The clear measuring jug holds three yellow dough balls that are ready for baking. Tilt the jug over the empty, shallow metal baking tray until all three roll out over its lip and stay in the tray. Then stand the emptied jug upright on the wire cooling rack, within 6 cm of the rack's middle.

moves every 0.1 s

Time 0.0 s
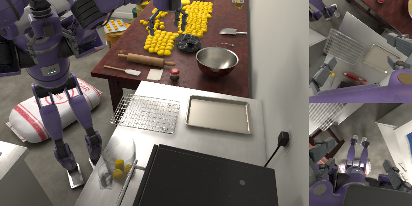C542 R409618446500600500412500452128e343577397 L515616494500600500588500548128e447577448

L500500500500500500460
L496500508504498503460
L491500521510494507460
L486500533516491511500
L482499539519489514500e521518498
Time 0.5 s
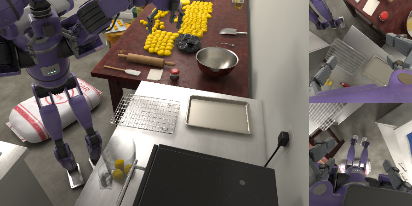C542 R409618446500600500412500452128e343577397 L510616504488598516582501557119e452581447

L481499541521488515460e522520499
L480498540522488515460e523526497
L479497538522487515460e525529498
L478496536522487514461e523530498
L478495534522487513500e523533499
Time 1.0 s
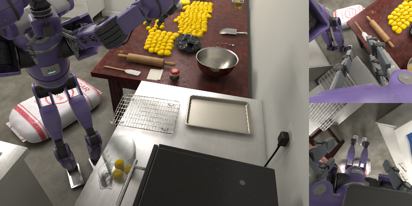C542 R409618446500600500412500452128e343577397 L499615525456578545567494574034e464594447

L477494532522486513500e524537500
L476494529523486513500e523539501
L476493525523486512500e522540503
L475492520523485511500e520541504
L474491515523485510500
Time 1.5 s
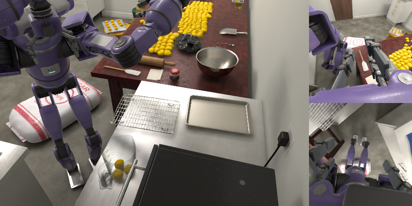C542 R409619446500600500412500452128e343577397 L486611539429544555548473584033e476614448

L473489508522485508500
L472488501522485507500
L471487491523484506500e508541505
L470486479523483504500e504538504
L469485465522482501500e499534501
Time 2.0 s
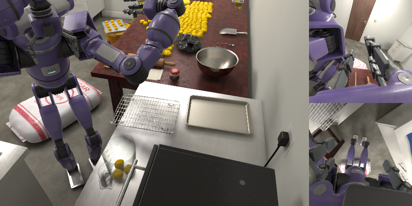C542 R409618446500600500412500452128e343577397 L470604534410514542527442577033e481637450

L469485452520482498500e496529499
L472487442518482495500e493523496
L475490436516483493500e491516494
L479493435514484491500e492511495
L482495437512484490500e508526514
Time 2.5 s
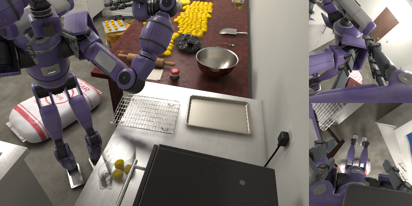C542 R409618446500600500412500452128e344577397 L456598502403517517497419559033e477648448

L485496437511484490500e531542546
L487499435510483489500e540536560
L488503432510483488500e534515553
L487505430510482488500e527498540
L487506429509481487500e526486538
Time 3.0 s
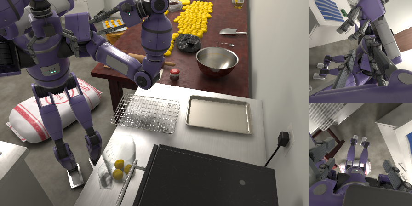C542 R409619446500600500412500452128e343577397 L448599465407537494463414535033e493660471

L490508430509480487500e528475543
L492511432508479486500e526464543
L492514432508478486500e522454540
L492516432507478485500e513452523
L494519434507477485500
